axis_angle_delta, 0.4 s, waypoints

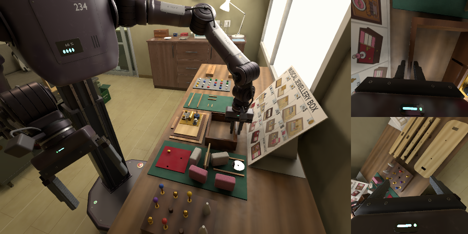R 439 -181 230, 56 7 -82, -36 -88 -32, 110. L 517 395 25, 0 0 -100, -91 -42 0, 22. Base. Camera 709 -211 550, -55 59 -59, 75 65 -5

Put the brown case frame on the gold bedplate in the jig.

left position: 0.0 0.0 0.0; gripper: 0.0
base: 0.0 0.0 0.0
